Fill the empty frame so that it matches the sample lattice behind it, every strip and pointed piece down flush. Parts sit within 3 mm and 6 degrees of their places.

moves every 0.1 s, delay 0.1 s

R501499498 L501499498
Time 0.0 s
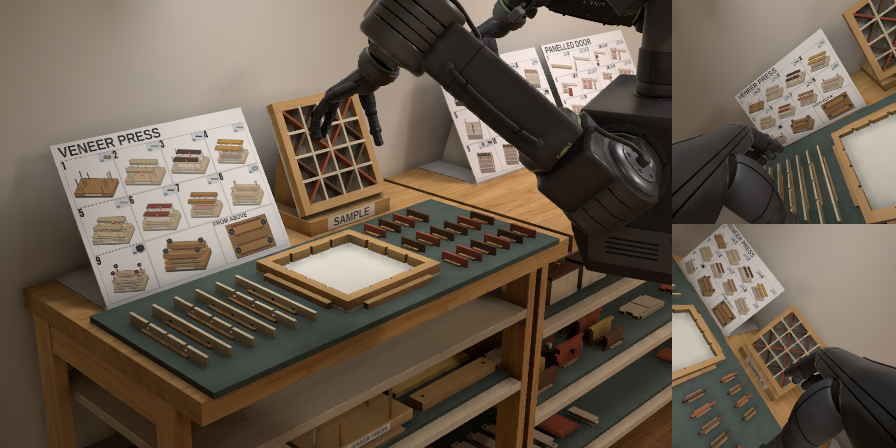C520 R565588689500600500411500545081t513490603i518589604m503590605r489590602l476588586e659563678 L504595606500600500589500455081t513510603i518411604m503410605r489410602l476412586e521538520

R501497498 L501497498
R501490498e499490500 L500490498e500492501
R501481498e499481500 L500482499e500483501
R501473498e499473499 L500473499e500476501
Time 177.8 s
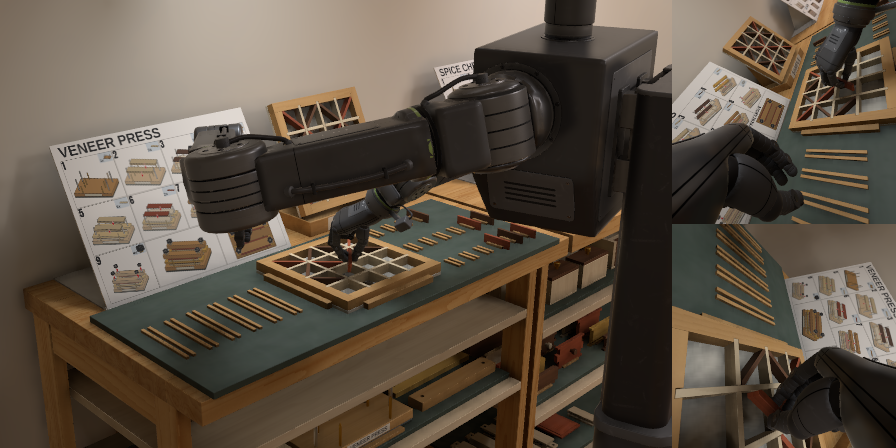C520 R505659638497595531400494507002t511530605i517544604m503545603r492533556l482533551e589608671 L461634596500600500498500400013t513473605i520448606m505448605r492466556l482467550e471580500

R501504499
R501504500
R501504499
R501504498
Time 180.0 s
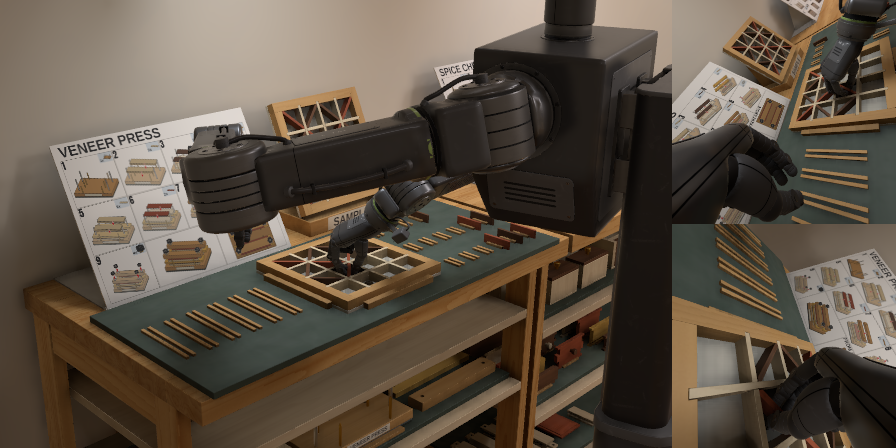C520 R505666638496597524401494509004t511529606i517545604m503546604r492533556l482533551e591611669 L461634596500600500498500400013t513473605i520448606m505448605r492466556l482467550e471580500

R502491500t500497500i500503500m500502500
R503485500500499500500m499503500
R506481502500498500500t500497499i500502500m500502500
R515477508499495500500t501499499i501502501m501502501
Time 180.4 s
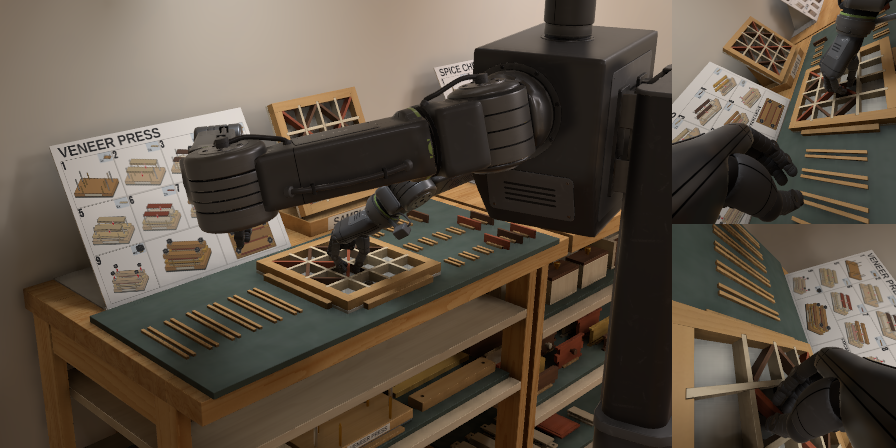C520 R505663638496597524401494509009t511526606i517548604m503548603r492533556l482533551e591610670 L461634596500600500498500400013t513473605i520448606m505448605r492466556l482467550e471580500

R526477514499491500500i502502501e528471518
R539484523499487500500t501501500i502502501m502502501e545462520
R549492529499485500500t501501500e558456517
R556497532498484500500i501501500m501501501e564451511
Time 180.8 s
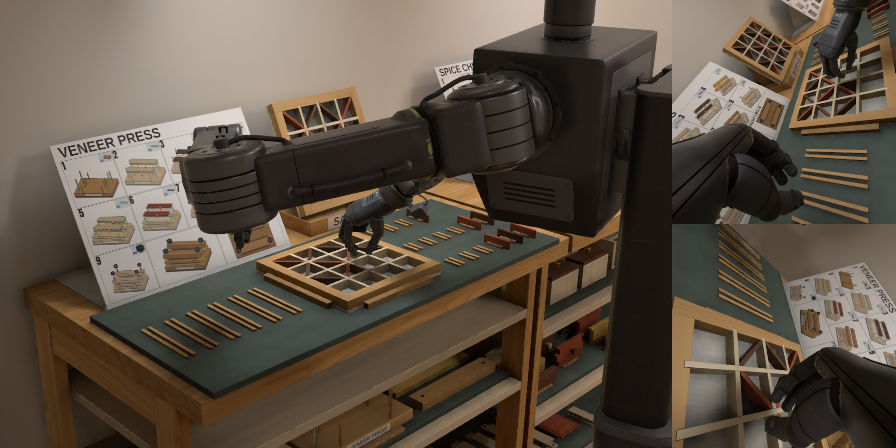C520 R512656643494597523400494500012t512526605i519550605m504550604r492533556l482533551e600601675 L461634596500600500498500400013t513473605i520448606m505448605r492466556l482467550e471580500

R559499533498483500500
R559499534498483500500i500501500
R558500533498483500500
R552500530498485501500
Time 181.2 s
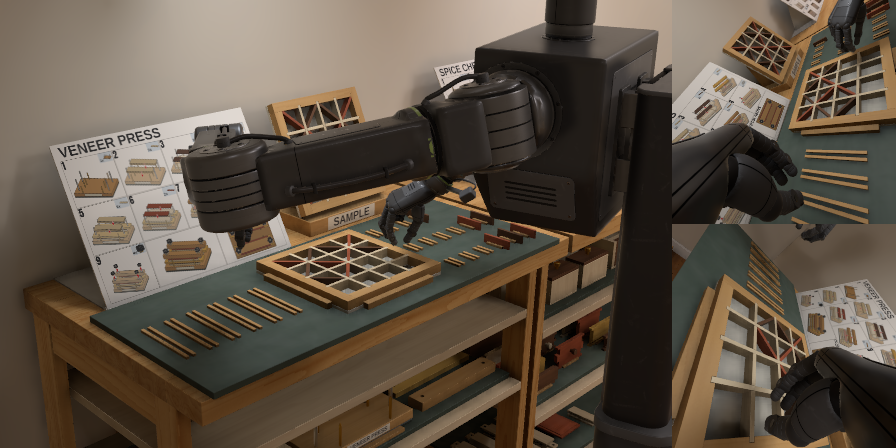C520 R531656654490598519402494480013t512526605i520551605m505551605r492533556l482533551e622584678 L462634596500600500498500400013t513473605i520448606m505448605r492466556l482467550e471580500

R546500527498487501500
R540499524499488501500
R536500522499490500500
R532500520500491500500
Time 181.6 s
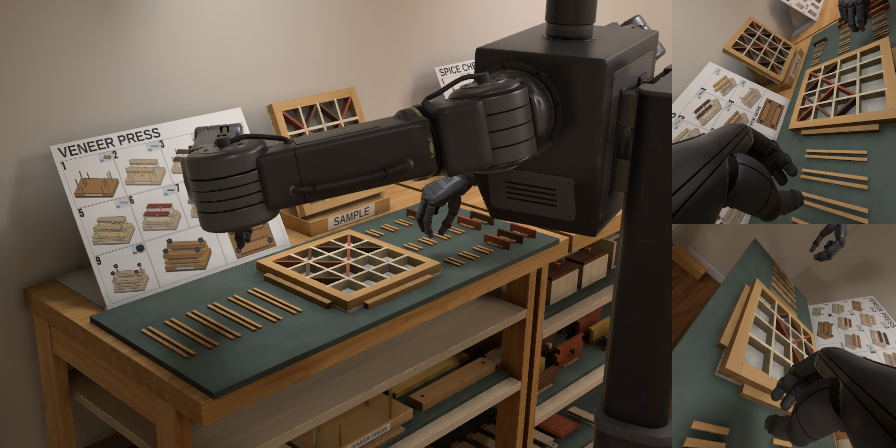C520 R548656663487598515407493463013t512526605i520552605m505551605r492533556l482533551e635571674 L462634596500600500498500400013t513473605i520448606m505448605r492466556l482467550e471580500

R530501519500491500500
R531502520500491501500e515493490 Le500500501
R539504524499488501500e519498489
R546507527498485501500
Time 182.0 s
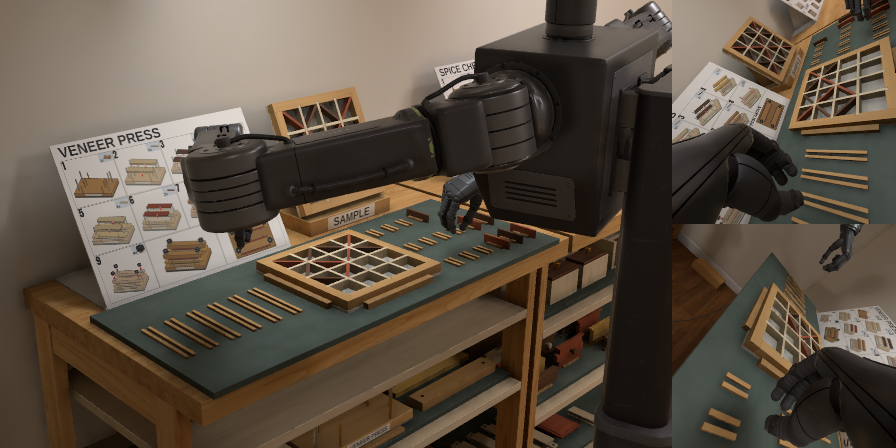C520 R559656671485598513412493453013t512526605i520552605m505551605r492533556l482533551e640565671 L461634596500600500498500400013t513473605i520448606m505448605r492466556l482467550e471580500

R548509527498483502500
R542508524498483502500
R532507518499486501500
R521506512500489500500
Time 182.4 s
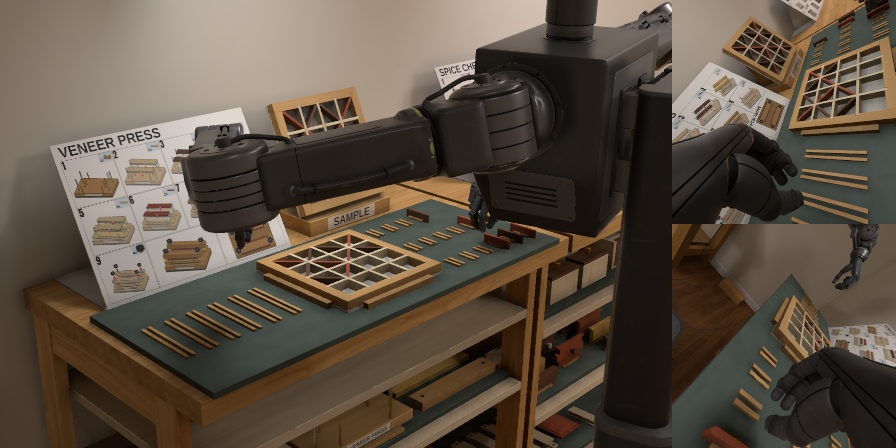C520 R574659680481598508422490438013t512526605i520552605m505551605r492533556l482533551e645566668 L462634596500600500498500400013t513473605i520448606m505448605r492466556l482467550e471580500

R511504506
R505502502500497500500
R502500499
hold
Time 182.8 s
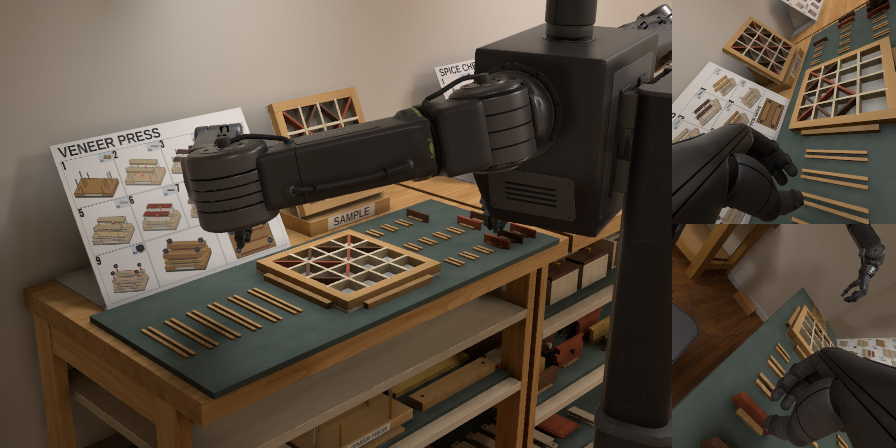C520 R580661683480598506428490431013t512526605i520552605m505551605r492533556l482533551e644567669 L462634596500600500498500400013t513473605i520448606m505448605r492466556l482467550e471580500

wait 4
R500499498
hold
hold
R500500498
R500507498
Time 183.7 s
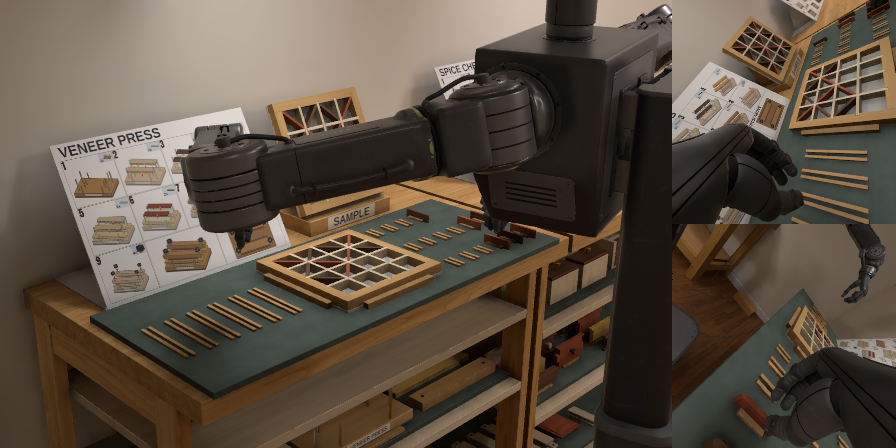C520 R580661683480598506428490431013t512526605i520552605m505551605r492533556l482533551e644567669 L462634596500600500498500400013t513473605i520448606m505448605r492466556l482467550e471580500

R499514498
R499516498
R500514498
hold
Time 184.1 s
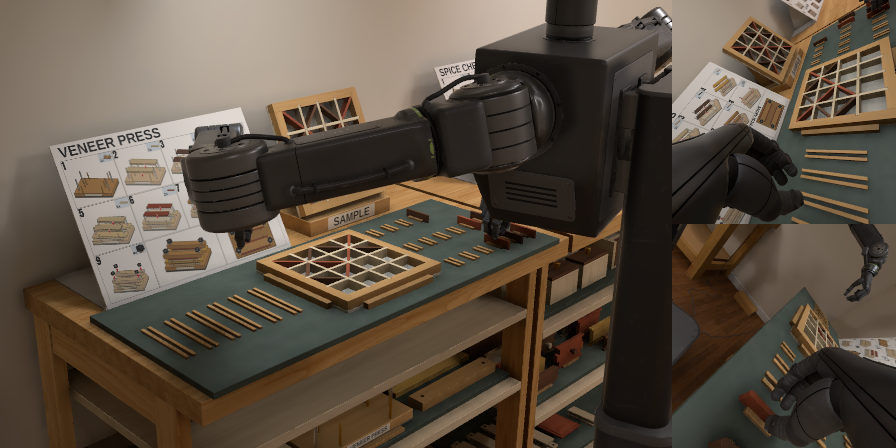C520 R579665683480598505428489431013t512526605i520552605m505551605r492533556l482533551e642568670 L462634596500600500498500400013t513473605i520448606m505448605r492466556l482467550e471580500

hold
hold
hold
Rt500504500i499498500m499496499
R500500499
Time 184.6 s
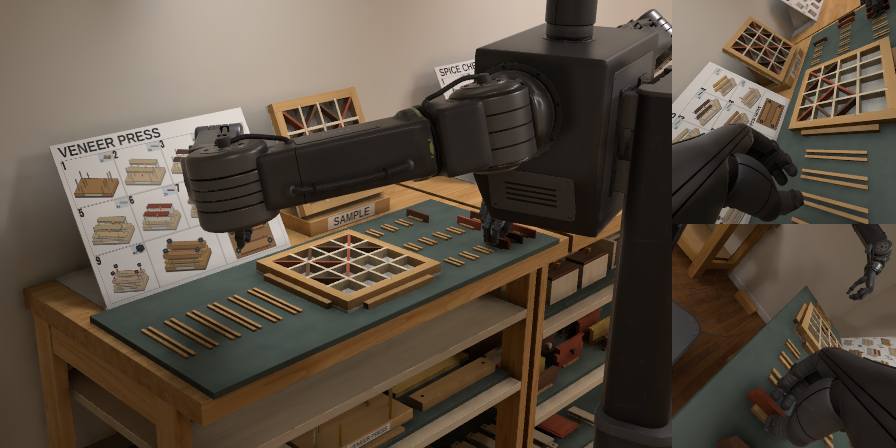C520 R579667683480598506428489431013t512526605i520552605m505551605r492533556l482533551e641569671 L462634596500600500498500400013t513473605i520448606m505448605r492466556l482467550e471580500

Rt500504500i499498500
Rt501505500i499498500m499496499
Rt501505500i499498500m500496499
Rt501507498i499497499m500496498
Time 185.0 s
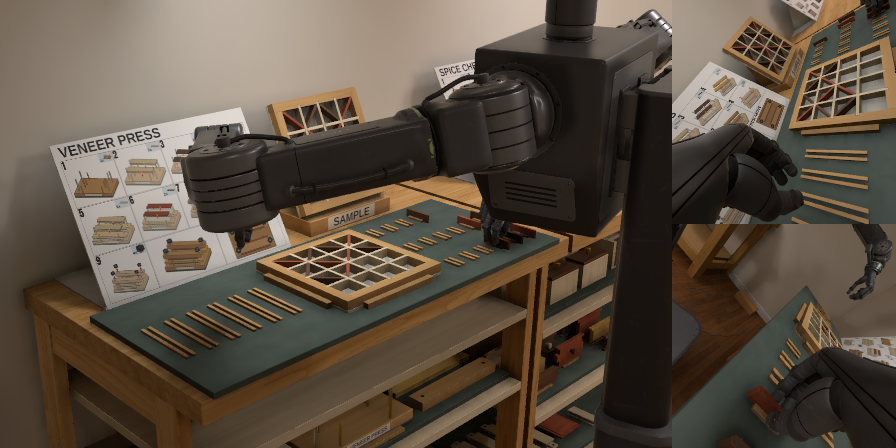C520 R579667683480598506428490431006t512530605i518550605m504547604r492533556l482533551e641569671 L462634596500600500498500400013t513473605i520448606m505448605r492466556l482467550e471580500

Rt501509498i500497499m500496498
R500499499i500497499
Rm500496498
Rt500508498
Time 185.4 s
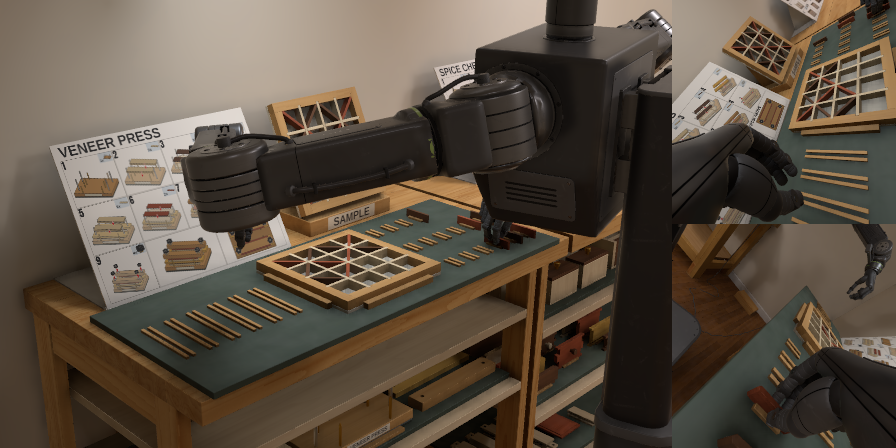C520 R580667683480598506428490431003t513531605i518547605m503546604r492533556l482533551e641569671 L462634596500600500498500400013t513473605i520448606m505448605r492466556l482467550e471580500

Rt499507498
hold
hold
R500494498
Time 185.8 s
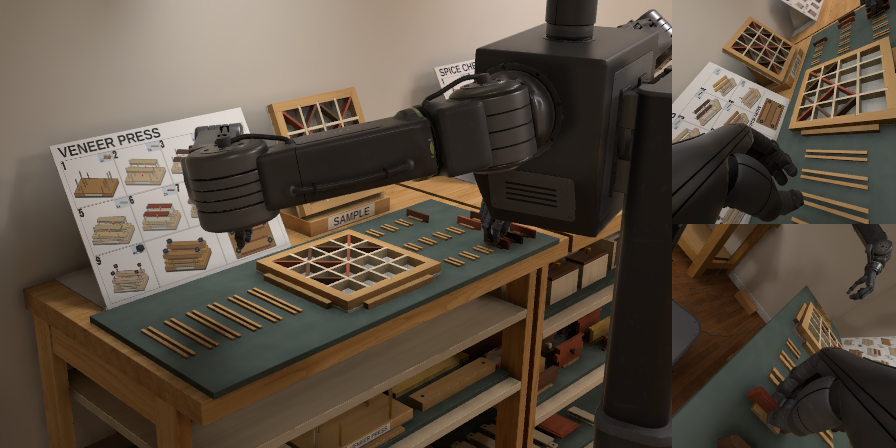C520 R579667683480598506428490431003t512531605i518547605m503546604r492533556l482533551e641569671 L462634596500600500498500400013t513473605i520448606m505448605r492466556l482467550e471580500

R499489498
R497483497500498500500
R492480494501495500500
R482477489502491501500
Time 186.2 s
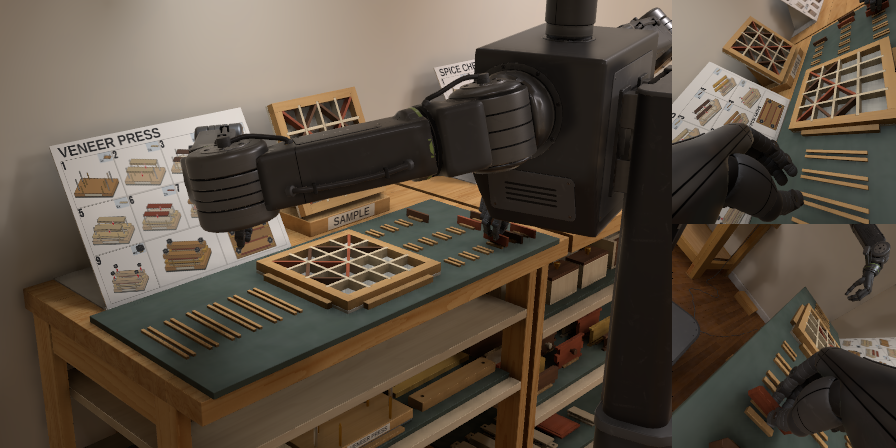C520 R579664682480598505429490431003t512531605i518547605m503546604r492533556l482533551e642568670 L462634596500600500498500400013t513473605i520448606m505448605r492466556l482467550e471580500

R472477484502487501500
R461482478502485501500
R453487473502484501500
R448493470502484502500
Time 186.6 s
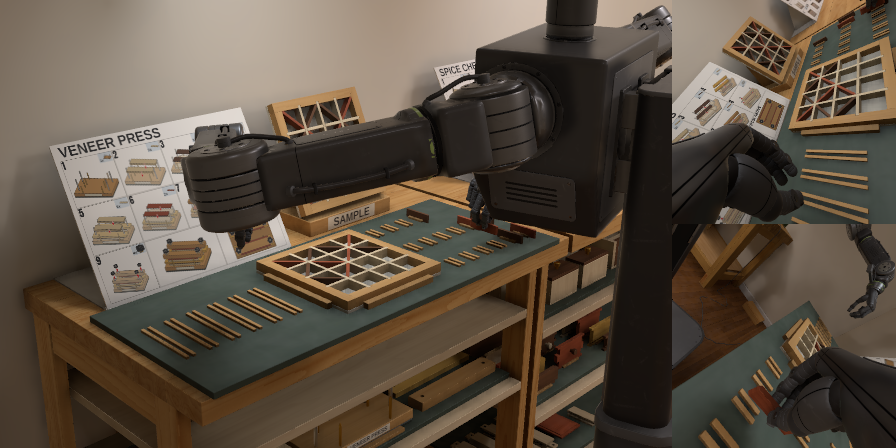C520 R570657678479598505439491421002t512531605i518547605m503546604r492533556l482533551e641567671 L462634596500600500498500400013t513473605i520448606m505448605r492466556l482467550e471580500

R446496469502484502500
R445498469502484502500
R446498469502484502500
R446499469503484502500e452517515
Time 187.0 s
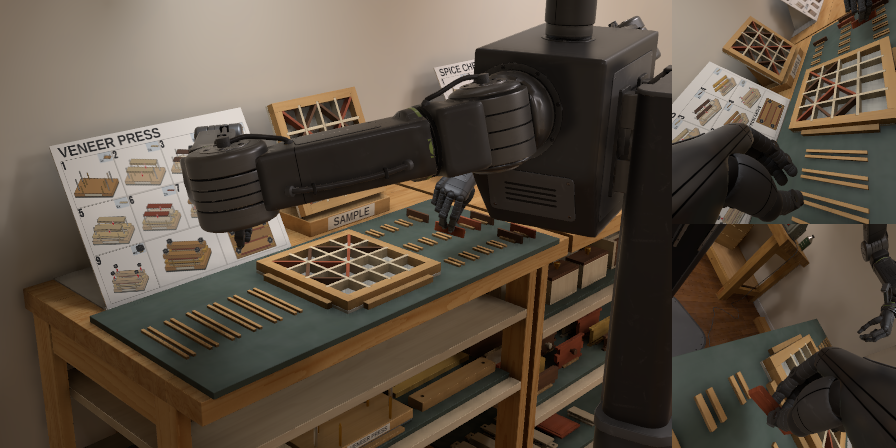C520 R552655668477597503455492411002t512531605i518547605m503546604r492533556l482533551e630573676 L462634596500600500498500400013t513473605i520448606m505448605r492466556l482467550e471580500

R446499469503485502500e447516513
R446500469502485502500e442513511
R447502469502484502500e441514507
R452504472502484502500
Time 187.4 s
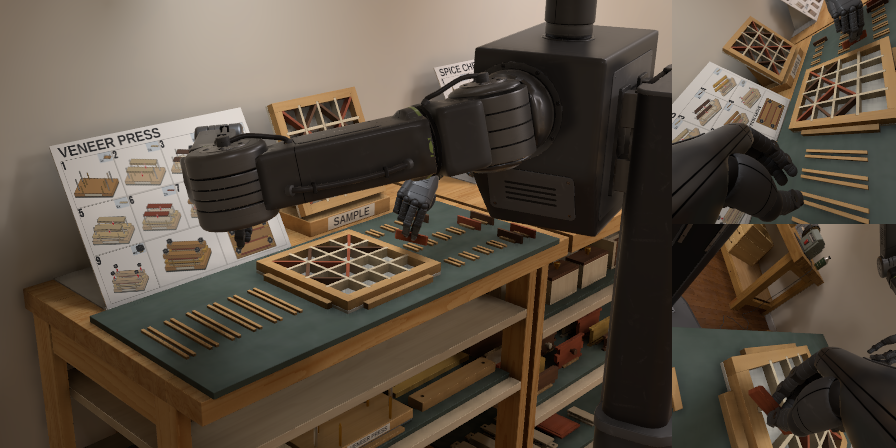C520 R533656657475597501473494404002t512531605i518547605m503546604r492533556l482533551e613579681 L462634596500600500498500400013t513473605i520448606m505448605r492466556l482467550e471580500

R458506475503485503500
R469507481502487502500
R480506487502490502500
R490503493501494501500
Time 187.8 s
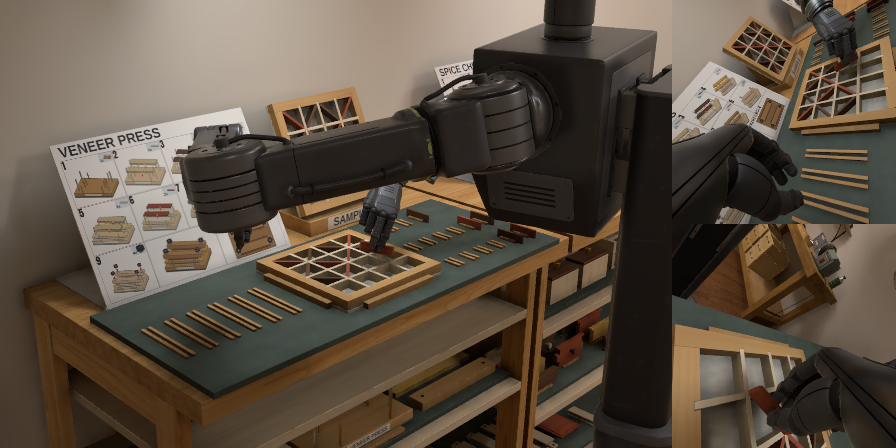C520 R517658649473596498491496400002t512531605i518547605m503546604r492533556l482533551e595584681 L461634596500600500498500400013t513473605i520448606m505448605r492466556l482467550e471580500

hold
hold
hold
hold
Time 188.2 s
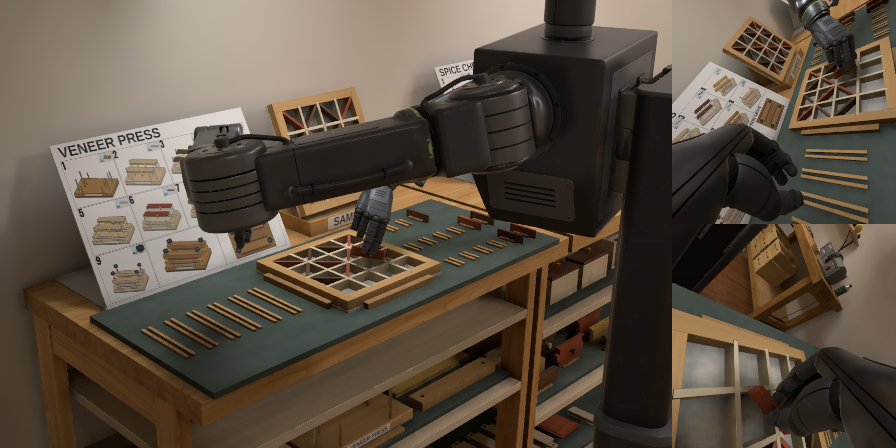C520 R515659647472596498496497400002t512531605i518547605m503546604r492533556l482533551e591585681 L461634596500600500498500400013t513473605i520448606m505448605r492466556l482467550e471580500

hold
hold
R501500500
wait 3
R501501501500496498500
R500503501499492496500
R500504501
R500505500
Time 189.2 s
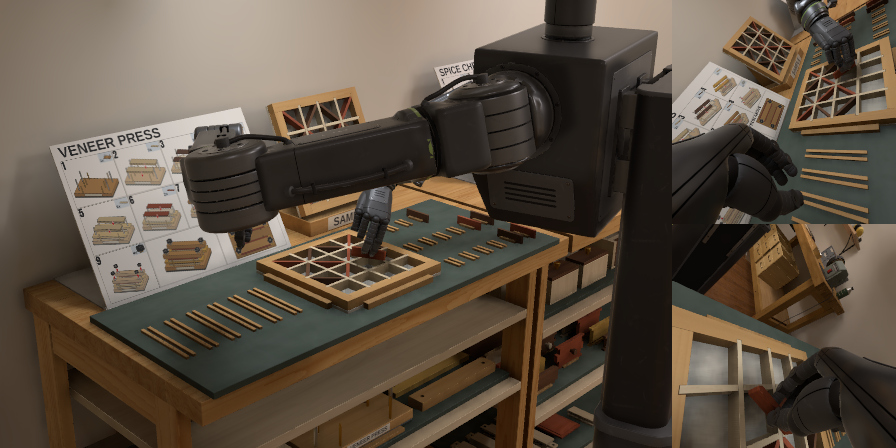C520 R515659648474597496500496400002t512531605i518547605m503546604r492533556l482533551e589585681 L462634596500600500498500400013t513473605i520448606m505448605r492466556l482467550e471580500

R502504500
R503504499
R503504499
R502504499
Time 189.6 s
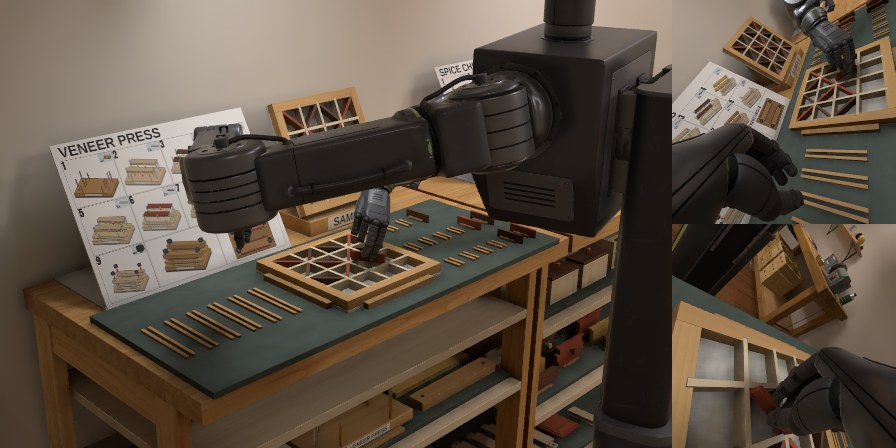C520 R515661648476597495503496400002t512531605i518547605m503546604r492533556l482533551e588587680 L461634596500600500498500400013t513473605i520448606m505448605r492466556l482467550e471580500

R500504499500500499500
R500504498500500497500
R499505499500500495500
R499506499500500494500
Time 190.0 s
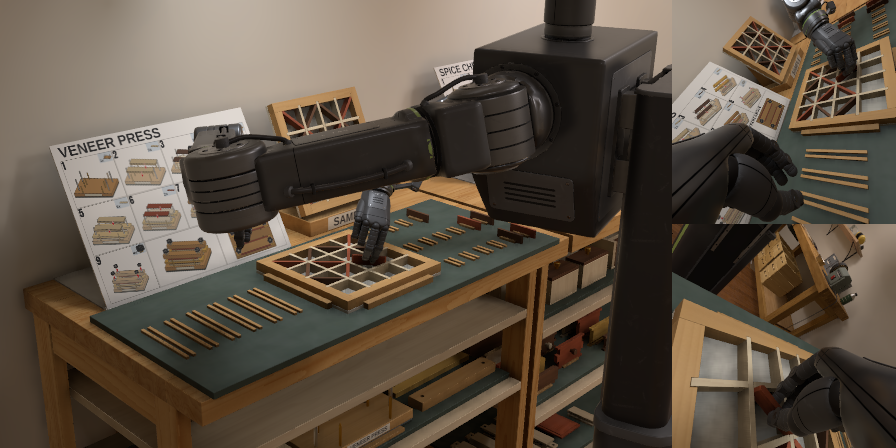C520 R515663648477597495503495400002t512532605i518547605m503546604r492533556l482533551e587587680 L461634596500600500498500400013t513473605i520448606m505448605r492466556l482467550e471580500

R499507499500499494500
R499506499500500495500
R500504499
hold
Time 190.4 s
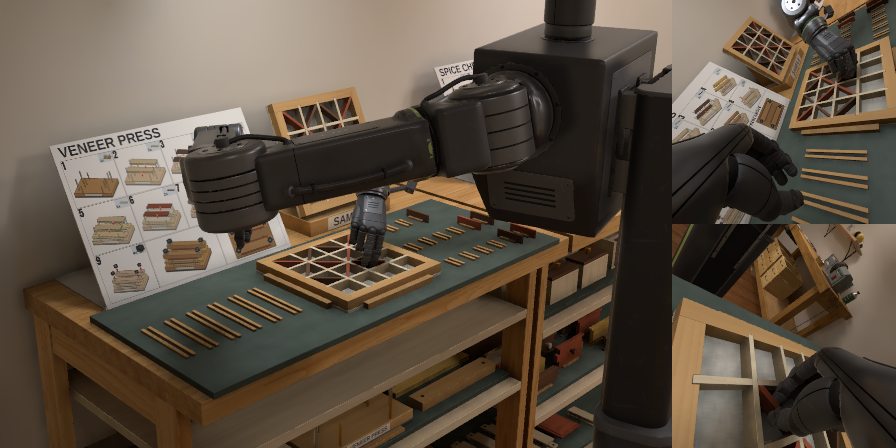C520 R515665648484599494503495400002t512532605i518547605m503546604r492533556l482533551e583589679 L461634596500600500498500400013t513473605i520448606m505448605r492466556l482467550e471580500

hold
R501500500
hold
hold
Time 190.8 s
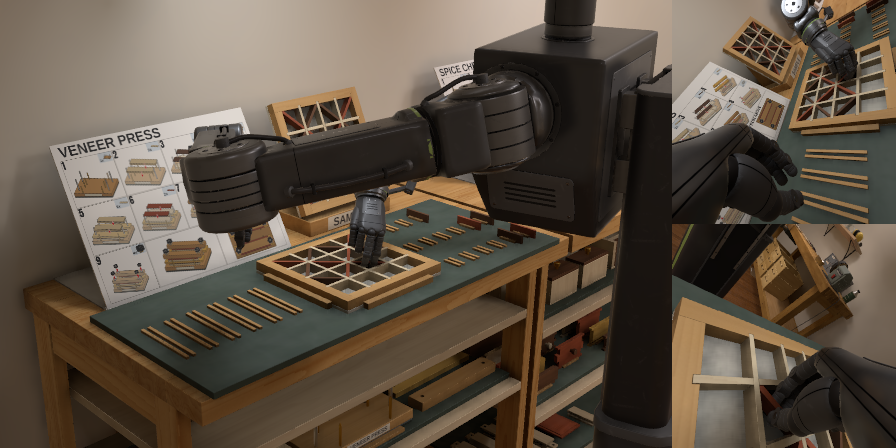C520 R515666648485599495503495400002t512532605i518547605m503546604r492533556l482533551e583589678 L461634596500600500498500400013t513473605i520448606m505448605r492466556l482467550e471580500

Rt500501499m500498499
R500500500t500499500i500499500m500499500
R500500501i500501500m500501500
R500499501t500499500i500502500m500502500
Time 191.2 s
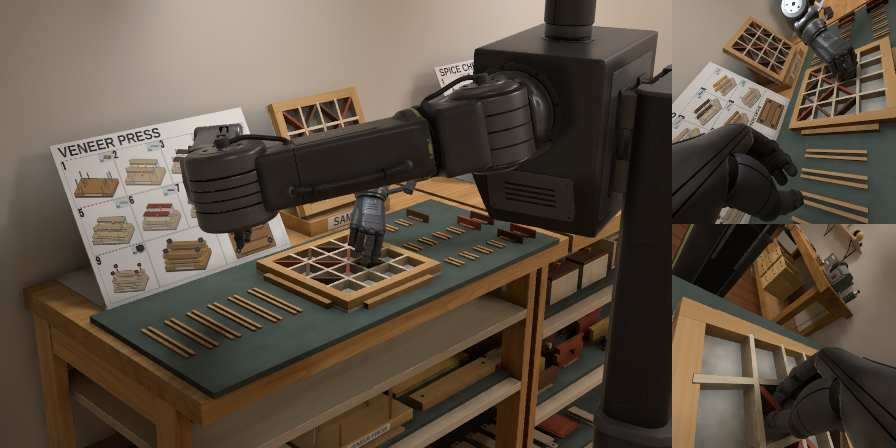C520 R515666648485599495503495400004t512530605i518547605m503546604r492533556l482533551e583589678 L461634596500600500498500400013t513473605i520448606m505448605r492466556l482467550e471580500

R501496501t500498500i500503500m500503500e497494501
R501491501t500497500i500503500m500503500e498492502
R502485501t500497500i500503500m500503500e502490503
R503480504500501500500t500497500m500501500
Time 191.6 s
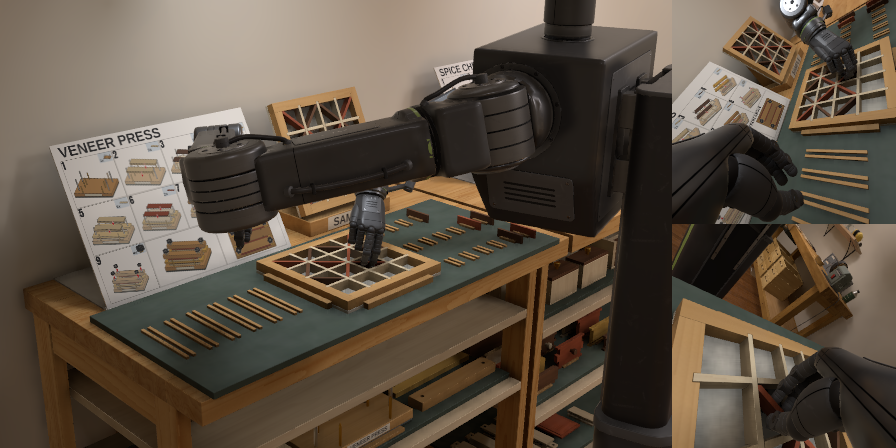C520 R514664648485599495503495400009t512528605i518551605m503550604r492533556l482533551e583587679 L461634596500600500498500400013t513473605i520448606m505448605r492466556l482467550e471580500

R507478514500505501500i501501500m501500500
R512478527500510501500t501499499i501499500m502500501
R518484542500514502500t501500499i501499500m502501501
R523491553500517503500i501500500
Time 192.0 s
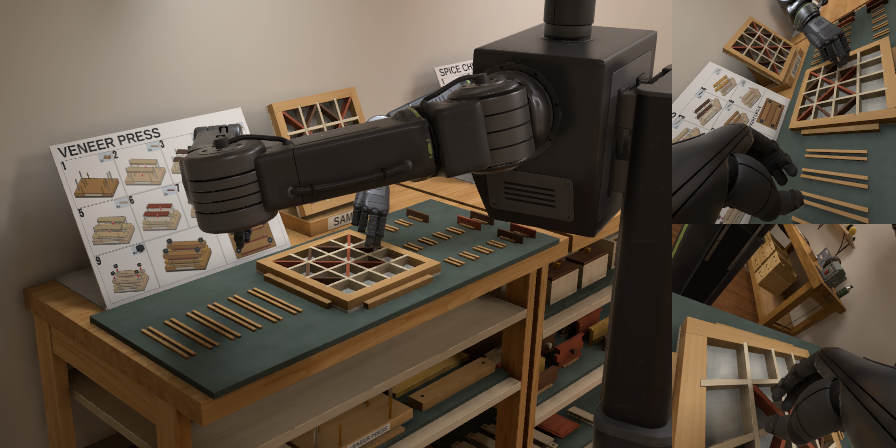C520 R517657655483599496496495400012t512526605i519551605m504551605r492533556l482533551e588584681 L461634596500600500498500400013t513473605i520448606m505448605r492466556l482467550e471580500

R526497559500518503500
R527499562500519503500e531495501
R526500562500519503500e525496500
R526500562500519503500t500501500e521496499
